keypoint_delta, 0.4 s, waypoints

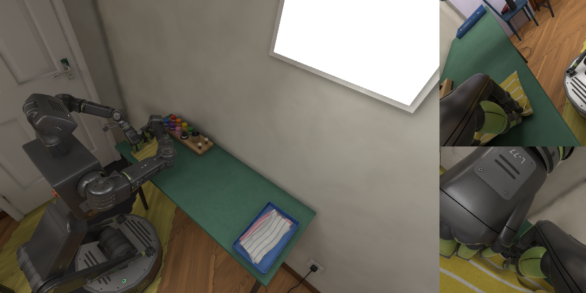R -390 1059 1049, 4 100 -4, -78 6 62, 0, tips 16 40 126, 23 52 126, 4 53 127, -13 47 122, -28 49 109. L -448 1059 964, 3 100 -2, -73 4 68, 0, tips 15 -40 125, 23 -51 126, 3 -50 125, -12 -47 122, -28 -49 110. Base. Camera 1076, 3 72 69, 100 -5 0

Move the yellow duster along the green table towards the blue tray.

R500496499503499496496500502t501529488i496484493m501491495r500500500l500500500 L500494500497501503503501497t503474489i497516493m501507496r500500500l500500500 B500500500
